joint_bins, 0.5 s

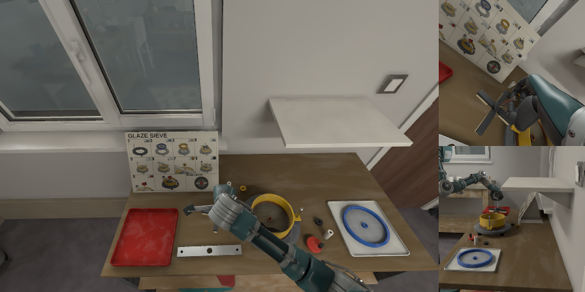R joints 17 23 -49 111 -5 -80 54, 474 -22 166, 6 -2 -100, 100 -1 6, 0, tips 18 35 106, 20 55 108, 6 45 63, -10 43 56, -22 41 51. Torso joints 857. Base. Camera 134 -6 821, 70 -3 -71, -4 -100 0

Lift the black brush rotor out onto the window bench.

119 122 120 90 111 165 142 0 128 128 128 128 128 128 128 128 128 128 128 128 128 128 128 128 128 128 128
